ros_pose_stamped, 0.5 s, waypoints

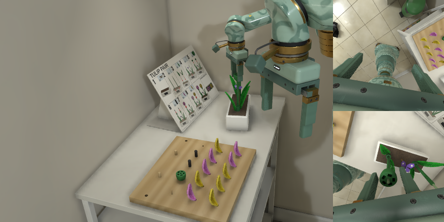R 151 -641 236, -2 1 -100, -8 -100 -1, 48. L 446 64 471, 0 0 -100, 0 -100 0, 110. Base. Camera 826 552 817, -25 -85 -47, -94 33 -10
right_pose: {position: {x: 0.1509, y: -0.6414, z: 0.2362}, orientation: {x: -0.999, y: 0.042, z: 0.008, w: 0.004}}
right_gripper: {position: 0.0484}
left_pose: {position: {x: 0.4455, y: 0.0639, z: 0.4709}, orientation: {x: -1.000, y: -0.001, z: 0.001, w: 0.000}}
left_gripper: {position: 0.1100}
base: {forward: 0.0000, left: 0.0000, turn_left: 0.000}

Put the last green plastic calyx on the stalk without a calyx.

right_pose: {position: {x: 0.1803, y: -0.6205, z: 0.2813}, orientation: {x: -0.999, y: 0.051, z: 0.008, w: 0.004}}
left_pose: {position: {x: 0.4456, y: 0.0639, z: 0.4709}, orientation: {x: -1.000, y: -0.001, z: 0.001, w: 0.000}}
